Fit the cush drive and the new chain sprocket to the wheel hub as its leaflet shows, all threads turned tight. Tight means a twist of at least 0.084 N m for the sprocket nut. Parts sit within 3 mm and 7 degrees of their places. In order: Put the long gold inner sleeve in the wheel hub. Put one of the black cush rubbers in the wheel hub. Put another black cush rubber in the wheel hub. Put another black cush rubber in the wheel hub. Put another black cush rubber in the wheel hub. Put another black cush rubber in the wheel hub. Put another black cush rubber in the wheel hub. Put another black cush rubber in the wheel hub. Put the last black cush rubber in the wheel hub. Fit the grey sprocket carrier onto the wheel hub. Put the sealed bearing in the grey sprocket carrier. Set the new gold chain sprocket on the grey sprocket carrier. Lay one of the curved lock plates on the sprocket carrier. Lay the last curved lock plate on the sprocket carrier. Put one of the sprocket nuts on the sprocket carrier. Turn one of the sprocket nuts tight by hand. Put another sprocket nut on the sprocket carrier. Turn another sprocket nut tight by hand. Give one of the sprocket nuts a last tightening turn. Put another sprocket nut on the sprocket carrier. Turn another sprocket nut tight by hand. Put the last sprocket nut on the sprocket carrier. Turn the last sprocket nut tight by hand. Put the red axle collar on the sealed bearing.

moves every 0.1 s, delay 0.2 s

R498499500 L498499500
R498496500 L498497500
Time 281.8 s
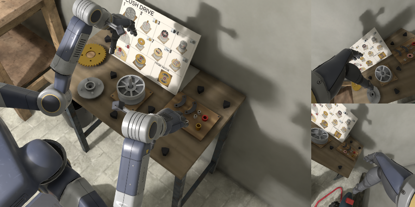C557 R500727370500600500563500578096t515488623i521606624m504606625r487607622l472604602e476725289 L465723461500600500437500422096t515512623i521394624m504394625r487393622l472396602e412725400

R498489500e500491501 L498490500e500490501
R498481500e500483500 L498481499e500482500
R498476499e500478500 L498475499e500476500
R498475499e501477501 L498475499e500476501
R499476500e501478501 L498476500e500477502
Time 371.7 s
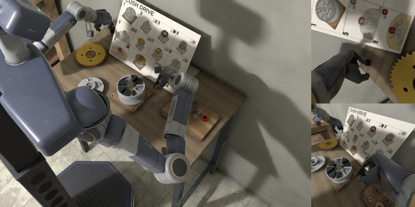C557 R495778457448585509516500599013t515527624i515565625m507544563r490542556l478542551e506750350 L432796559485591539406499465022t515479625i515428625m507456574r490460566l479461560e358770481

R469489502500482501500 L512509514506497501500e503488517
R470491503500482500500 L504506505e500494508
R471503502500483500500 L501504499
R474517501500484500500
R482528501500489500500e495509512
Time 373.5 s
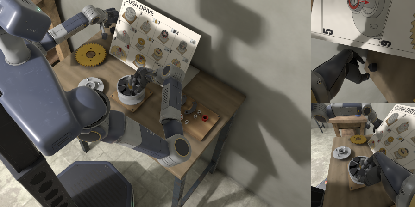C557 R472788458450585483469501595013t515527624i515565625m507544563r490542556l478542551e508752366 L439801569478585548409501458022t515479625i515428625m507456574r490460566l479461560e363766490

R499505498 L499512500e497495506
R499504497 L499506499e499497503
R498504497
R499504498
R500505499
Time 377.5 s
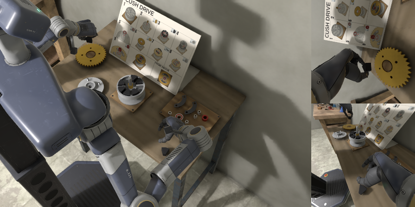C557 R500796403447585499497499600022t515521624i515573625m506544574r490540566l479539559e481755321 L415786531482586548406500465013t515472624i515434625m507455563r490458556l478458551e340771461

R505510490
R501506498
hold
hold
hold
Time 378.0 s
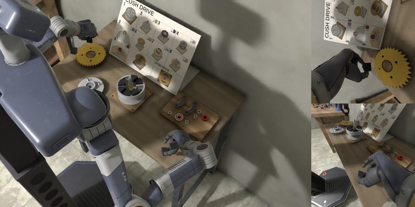C557 R504802395446584501500499600022t515521624i515573625m506544574r490540566l479539559e476755318 L415786531482586548406500465013t515472624i515434625m507455563r490458556l478458551e340771461

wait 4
L499500500
hold
L499500500
hold
hold
L499495496500504499500
L500490493501509498500
L501485490502513496500e470478510
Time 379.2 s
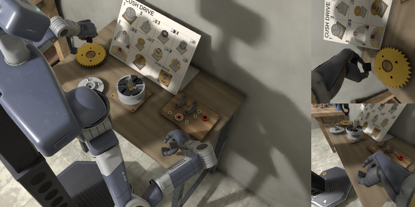C557 R504802395446584501500499600022t515521624i515573625m506544574r490540566l479539559e476755318 L415786531482586548406500465013t515472624i515434625m507455563r490458556l478458551e340771461

L502482488502516495500e450455524
L501481487502517495500e445436530
L501480486501518494500e452428527
L502480485501519493500e464427521
L503479486501519493500e473431515
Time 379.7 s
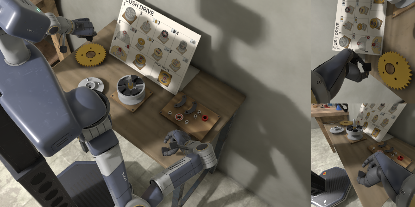C557 R504801395446584501500499600022t515521624i515573625m506544574r490540566l479539559e476755318 L417778526500584554401507489013t515472624i515434625m507455563r490458556l478458551e321753469

L502480487500518494500e483440510
L502481488500517494500e490452506
R499500499 L503482489500516494500e494462504
L503483489501515493500e498471502
L504484488501514492500e498478500
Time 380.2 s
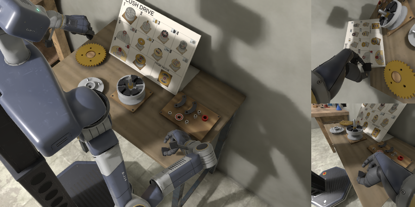C557 R504802395446584501500499600022t515521624i515573625m506544574r490540566l479539559e477755318 L419767518527583549404518523013t515472624i515434625m507455563r490458556l478458551e308720477

L505485487501512491500e498483499
L506486486501511489500e499487500
Re499501500 L508488484502510487500e501487501
Re499501500 L510488483503509485500e501493502
Re500500500 L511488481503509484500e501502501
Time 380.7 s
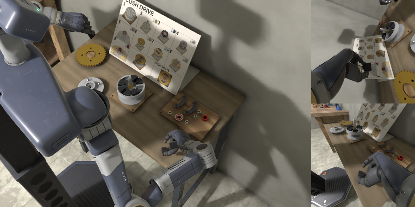C557 R504802395446584501500499600022t515521624i515573625m506544574r490540566l479539559e476755318 L423759511550576541416531545013t515472624i515434625m507455563r490458556l478458551e307707477

L511488481502508483500e500513500
L512488481502508482500e499520500
L512488480503508482500e502527500
L517490477503506485500e504532501
L526495471502501493500
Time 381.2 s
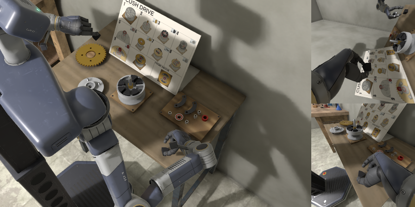C557 R504802395447584501500499600022t515521624i515573625m506544574r490540566l479539559e476755318 L430752501576555534437551559013t515472624i515434625m507455563r490458556l478458551e307710477

L532501468501496501500
L530506472500492509500
L527509477499489514500
L525509479499488516500
L524509480499488516500
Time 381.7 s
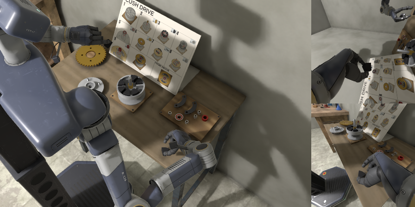C557 R504802395447585501500499600022t515521624i515573625m506544574r490540566l479539559e476755318 L444751487580548537440554559013t515472624i515434625m507455563r490458556l478458551e312725482

L524510481499488516500
L524510481498488515500
L524510481498488515500
L523510482498488514500
L523510482497488514500
